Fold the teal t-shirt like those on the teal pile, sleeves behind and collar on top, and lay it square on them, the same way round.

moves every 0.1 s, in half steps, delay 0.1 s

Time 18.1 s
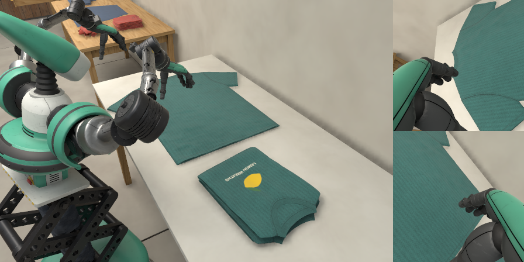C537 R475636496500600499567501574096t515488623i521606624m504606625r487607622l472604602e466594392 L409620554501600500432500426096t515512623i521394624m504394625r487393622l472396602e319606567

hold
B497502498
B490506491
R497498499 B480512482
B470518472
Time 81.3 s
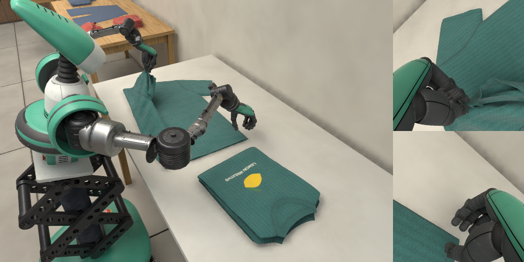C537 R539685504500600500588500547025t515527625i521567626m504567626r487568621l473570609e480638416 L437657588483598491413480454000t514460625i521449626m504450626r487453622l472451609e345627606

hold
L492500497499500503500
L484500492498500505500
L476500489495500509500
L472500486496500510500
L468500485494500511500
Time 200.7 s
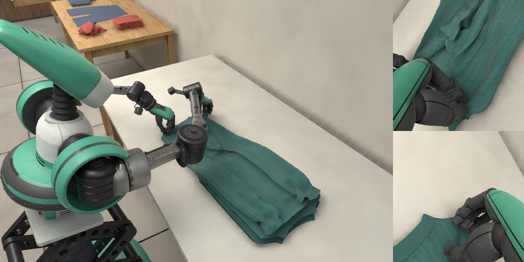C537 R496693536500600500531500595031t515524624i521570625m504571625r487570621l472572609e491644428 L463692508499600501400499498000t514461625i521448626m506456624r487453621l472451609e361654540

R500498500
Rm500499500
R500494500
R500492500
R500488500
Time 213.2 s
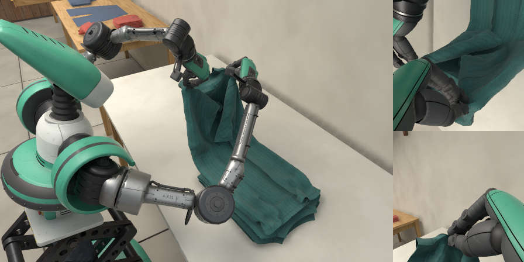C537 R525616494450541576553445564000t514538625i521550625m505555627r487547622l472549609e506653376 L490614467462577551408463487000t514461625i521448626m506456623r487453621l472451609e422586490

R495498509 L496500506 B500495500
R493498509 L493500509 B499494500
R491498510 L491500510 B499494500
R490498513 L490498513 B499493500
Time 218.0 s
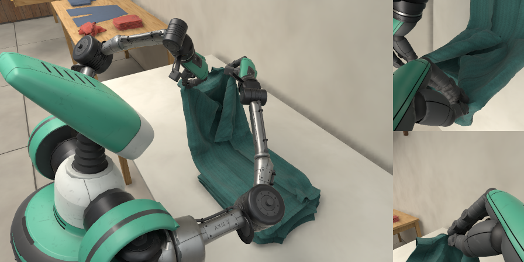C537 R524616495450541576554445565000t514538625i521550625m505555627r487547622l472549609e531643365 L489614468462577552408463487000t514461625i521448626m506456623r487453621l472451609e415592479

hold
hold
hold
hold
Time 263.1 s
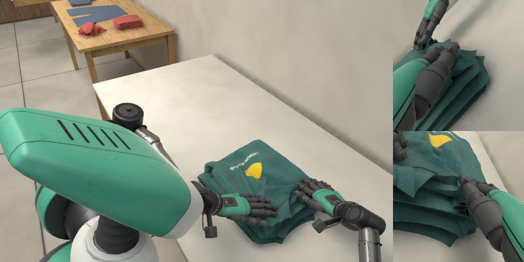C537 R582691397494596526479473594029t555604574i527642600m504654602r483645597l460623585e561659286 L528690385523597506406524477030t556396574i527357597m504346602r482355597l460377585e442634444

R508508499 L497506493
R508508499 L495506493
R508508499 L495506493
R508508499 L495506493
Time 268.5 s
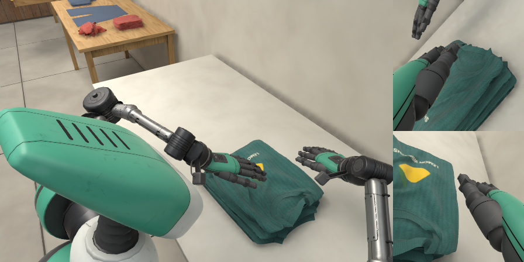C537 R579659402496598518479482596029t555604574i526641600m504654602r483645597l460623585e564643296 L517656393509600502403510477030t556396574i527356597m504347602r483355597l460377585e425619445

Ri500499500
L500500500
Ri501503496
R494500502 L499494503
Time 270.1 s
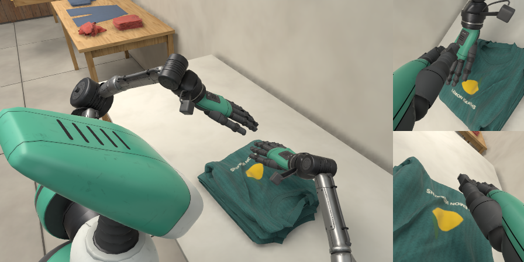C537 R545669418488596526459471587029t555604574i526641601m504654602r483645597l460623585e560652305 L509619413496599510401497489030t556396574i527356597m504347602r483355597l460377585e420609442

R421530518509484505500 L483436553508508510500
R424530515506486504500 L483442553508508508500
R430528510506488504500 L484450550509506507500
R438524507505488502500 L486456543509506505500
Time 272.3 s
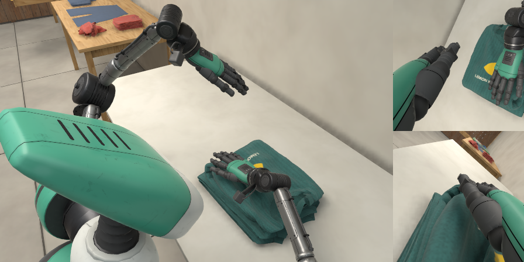C537 R520684423479593531448463577028t555604574i526640601m504654602r483645597l460623585e554663309 L504602429489597519401489496030t556396574i527356597m504347602r483355597l460377585e423605440

R494512500
R494510500i500499500
R496510500i500503496
R496510500502500499500
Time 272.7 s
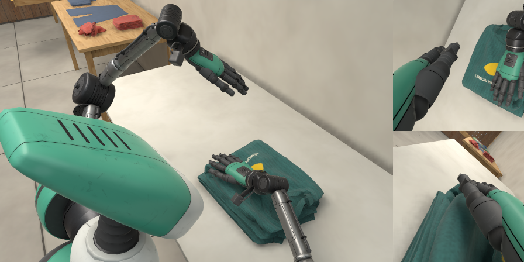C537 R519686423479593531448463577028t555604574i526639602m504654602r483645597l460623585e553664309 L504602429489597519401489496030t556396574i527356597m504347602r483355597l460377585e423605440

R494510500
R493510499
R493510499
R495510498i500499500
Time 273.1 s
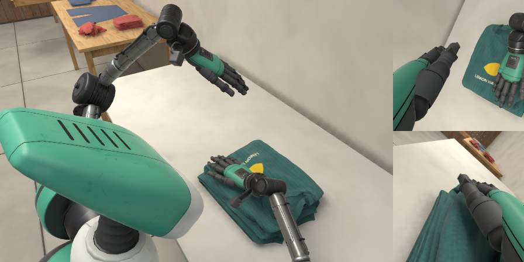C537 R517688423479593532448462577029t555604574i526641600m504654602r483645597l460623585e553666309 L504602429489597519401489496030t556396574i527356597m504347602r483355597l460377585e423605440

R494508496i500503497
R492508497
R492510497
R492510497i500500499
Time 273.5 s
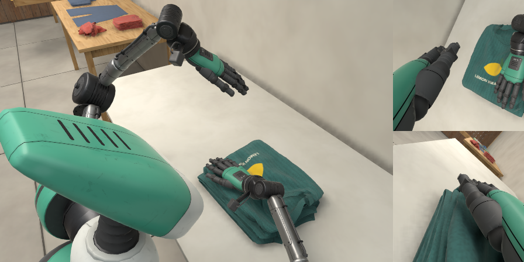C537 R516690423479593532448462577030t555604574i526643598m504654602r483645597l460623585e553667308 L504602429489597519401489496030t556396574i527356597m504347602r483355597l460377585e423605440

R492510497i500500499
R492510497i500500499
R492510497i501503496
R494508496
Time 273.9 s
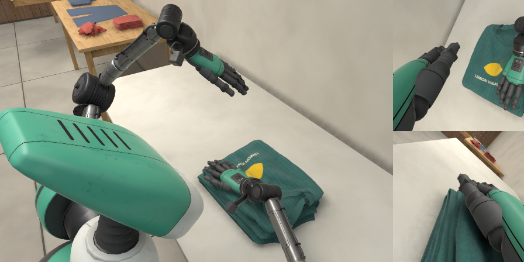C537 R515692422479593532448462577028t555604574i526640601m504654602r483645597l460623585e552668308 L504602429489597519401489496030t556396574i527356597m504347602r483355597l460377585e423605440

R495508498
R495510498
R496512500i500499500
R497512499i500503496
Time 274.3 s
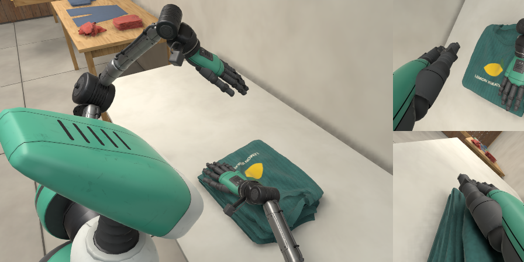C537 R514694422479593532448462577028t555604574i526640601m504654602r483645597l460623585e552669307 L504602429489597519401489496030t556396574i527356597m504347602r483355597l460377585e423605440

R497512499
R497512499
R500512500
R500510500i500499500
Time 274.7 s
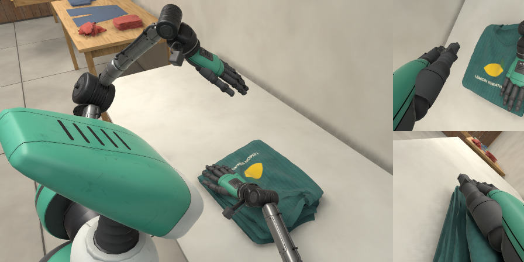C537 R513697422479592532448462577029t555604574i526641600m504654602r483645597l460623585e551670307 L504602429489597519401489496030t556396574i527356597m504347602r483355597l460377585e423605440

R500508500i500500499
R497506499i500500499
R500504500i501506492
R500502500i501506491r500500501
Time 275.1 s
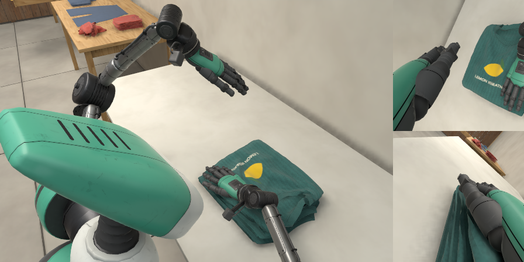C537 R513698422479592532448462577028t555604574i526640602m504654602r483645597l460623585e551671307 L504602429489597519401489496030t556396574i527356597m504347602r483355597l460377585e423605440

Ri502506490
Ri501501496
Ri500500499
Ri499499502
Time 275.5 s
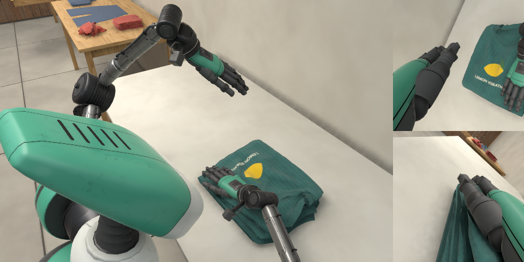C537 R513698422479592532448462577030t555604574i527644595m504654602r483645597l460623585e551671307 L504602429489597519401489496030t556396574i527356597m504347602r483355597l460377585e423605440

Ri499498503r499499501
Ri500499501
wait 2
Rr500499500
hold
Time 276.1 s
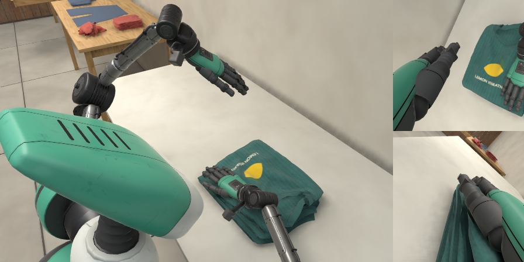C537 R513698422479592532448462577030t555604574i527643596m504654602r482645598l460623585e551671307 L504602429489597519401489496030t556396574i527356597m504347602r483355597l460377585e423605440

hold
Rr501500499
R499502498r501501500
R499504498
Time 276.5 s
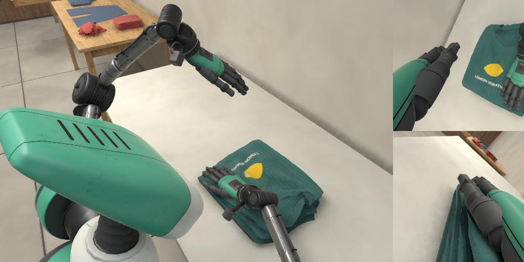C537 R513698422479592532448462577030t555604574i527643596m504654602r482645597l460623585e551671307 L504602429489597519401489496030t556396574i527356597m504347602r483355597l460377585e423605440

R499508498498498501500
R500510500
R500508500
hold
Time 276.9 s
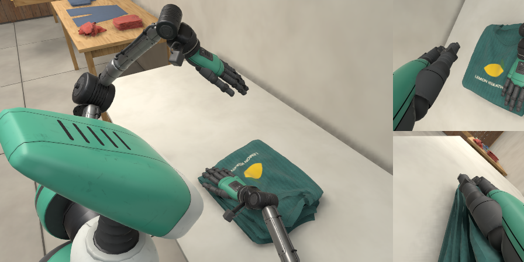C537 R513700421478593531448462577030t555604574i527643596m504654602r483645597l460623585e550671307 L504602429489597519401489496030t556396574i527356597m504347602r483355597l460377585e423605440

R499502498l500499500
Rr500499501
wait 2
Rm501499501l500500501
hold
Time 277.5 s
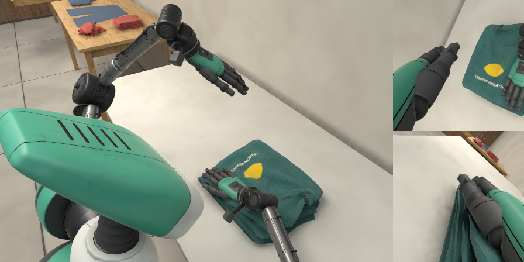C537 R513700421478593531448462577030t555604574i527643596m504654602r483645597l460623584e550671307 L504602429489597519401489496030t556396574i527356597m504347602r483355597l460377585e423605440

Rt500501500r499499500
R498498501
R498494501l500499501
R500488500
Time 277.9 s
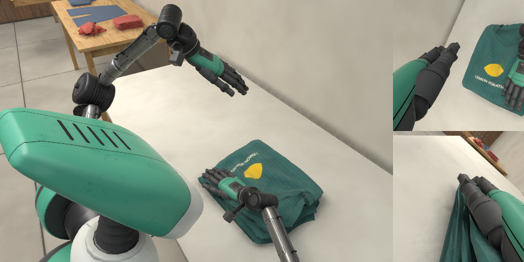C537 R513700421479593531448462577029t556604574i527643596m505653602r482644597l460623585e550671307 L504602429489597519401489496030t556396574i527356597m504347602r483355597l460377585e423605440

R500486500
R500484500r501500500
R500482500l500500499
R500478500m499500500l500501499
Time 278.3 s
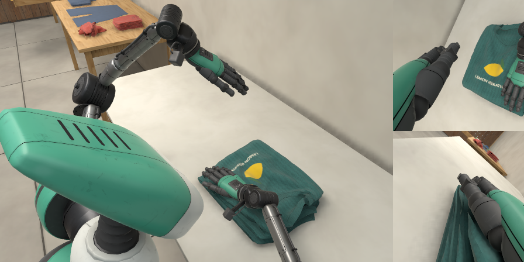C537 R513697421479593531448462577029t555604574i527643596m505653602r482644597l460622586e551670307 L504602429489597519401489496030t556396574i527356597m504347602r483355597l460377585e423605440

R500476500e510484502
R500472500
R500472500
R500468500499500498500
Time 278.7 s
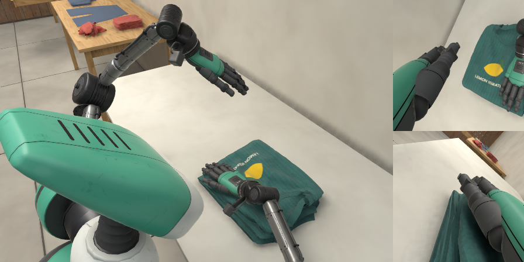C537 R513692421479593531448462577029t555604574i527643596m504653602r483644597l460623585e553667308 L504602429489597519401489496030t556396574i527356597m504347602r483355597l460377585e423605440

R500468500
R500464500
R502462499
R502460499498500501500
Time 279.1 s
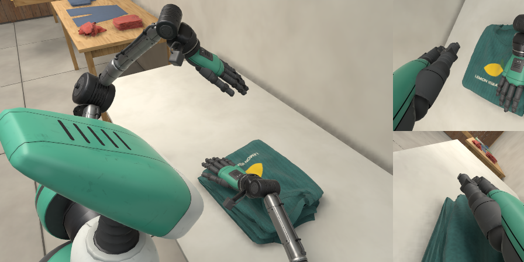C537 R513686421479593531448463577029t555604574i527643596m504653602r483644597l460623585e554664309 L504602429489597519401489496030t556396574i527356597m504347602r483355597l460377585e423605440

R504458498497500499500
R507454495
R511450491499502498500
R521448487497504499500
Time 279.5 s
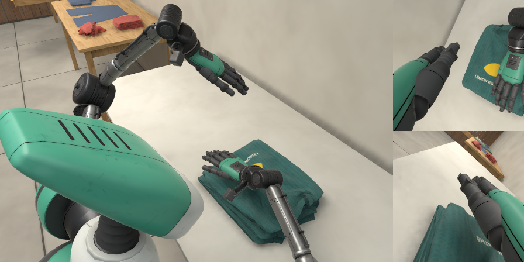C537 R514677421480593530447464577029t555604574i527643596m504653602r483644597l460623585e555660309 L504602429489597519401489496030t556396574i527356597m504347602r483355597l460377585e423605440

R525446483497504497500
R530444479497504497500e517464484
R533442475497506499500
R540440470496506500500
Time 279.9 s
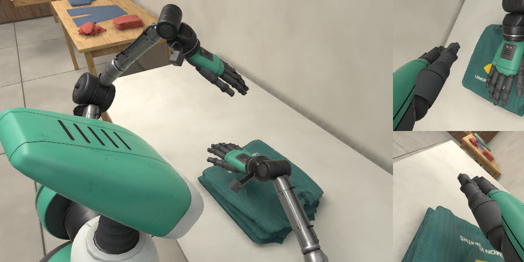C537 R520667417483594528449467579029t555604574i527643596m504653602r483644597l460623585e559653307 L504602429489597519401489496030t556396574i527356597m504347602r483355597l460377585e423605440

R541442468496506500500
R543442467497506497500
R541442468497506497500
R546442465497506497500
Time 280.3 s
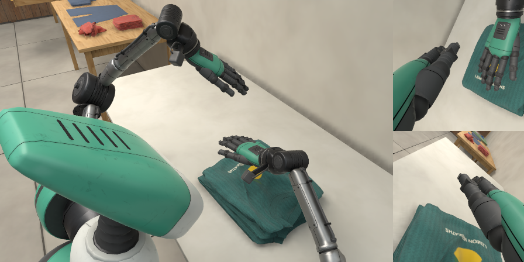C537 R528655411485595527452469582029t555604574i527643596m504653602r483644597l460623585e562648302 L504602429489597519401489496030t556396574i527356597m504347602r483355597l460377585e423605440

R548444460496506500500
R555446455496506500500
R557448450496506500500e511470465
R559448449496506500500e510470463
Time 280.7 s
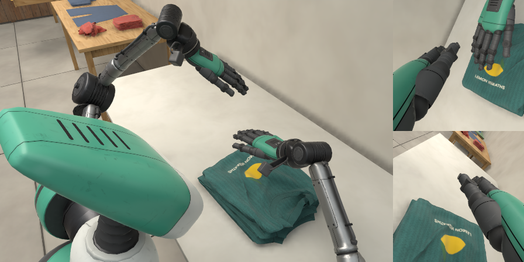C537 R539644403487596525456472585029t555604574i527643596m504653602r483644597l460623585e564643296 L504602429489597519401489496030t556396574i527356597m504347602r483355597l460377585e423605440

R560448447497506499500
R560452447496506502500
R560454447496506502500
R557458450496506500500
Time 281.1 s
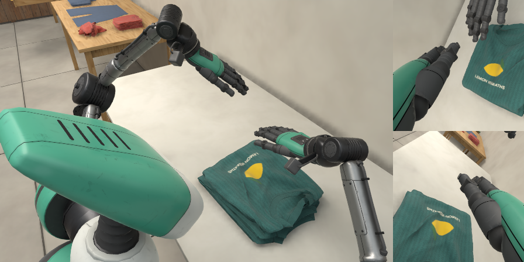C537 R551634392487596523460473588029t555604574i527643596m504653602r483644597l460623585e565638289 L504602429489597519401489496030t556396574i527356597m504347602r483355597l460377585e423605440

R553460452497506499500
R550464455497504499500
R547466456496504502500
R542470461496504502500e501478482
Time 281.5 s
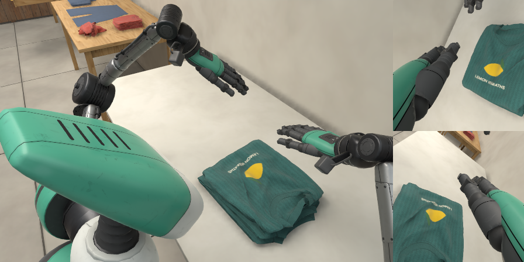C537 R562627382488597522462475589029t555604574i527643596m504653602r483644597l460623585e566635285 L504602429489597519401489496030t556396574i527356597m504347602r483355597l460377585e423605440

R537474465498504501500
R527482476
hold
hold
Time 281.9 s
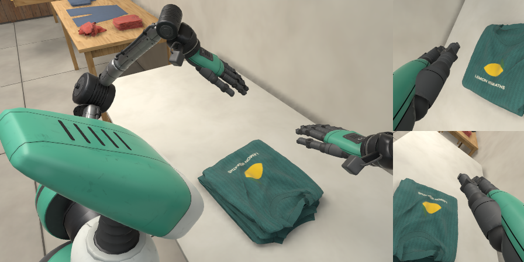C537 R568622376488597522465476590029t555604574i527643596m504653602r483644597l460623585e566632283 L504602429489597519401489496030t556396574i527356597m504347602r483355597l460377585e423605440

L498500501
hold
Li500501501
Lt514512507i499506507m500504504r500501501
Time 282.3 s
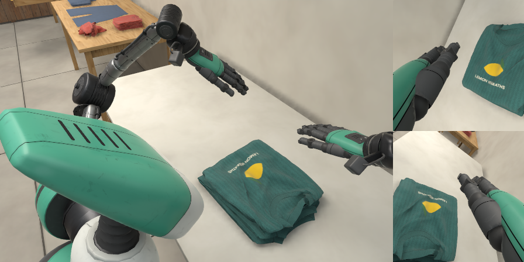C537 R568622376488597521465476590029t555604574i527643596m504653602r483644597l460623585e566632283 L504602429489597519401489496030t556396574i527356597m504347602r483355597l460377585e423605440

Lt522538524i496519517m500516513r501507508l501502502
Lt509568541i495528522m500530519r503518516l504504506
Lt471587543i496527518m500534516r504525518l508510511
Lt441581526m500526510r503523514l510518515
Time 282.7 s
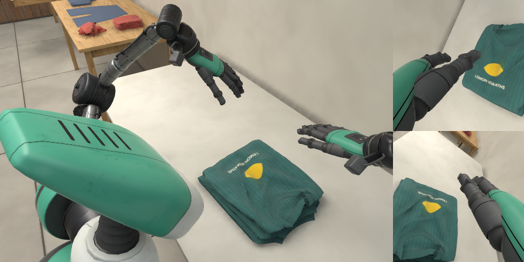C537 R568622376488597521465476590029t555604574i527643596m504653602r483644597l460623585e566632283 L504602429489597519401489496055t575444606i523379616m504370618r485368609l463380589e423605440

Lt453551509i499511505m500518505r502516508l507513511
Lt471525498r501513505l504508506
Lt489509498
Lt494504499
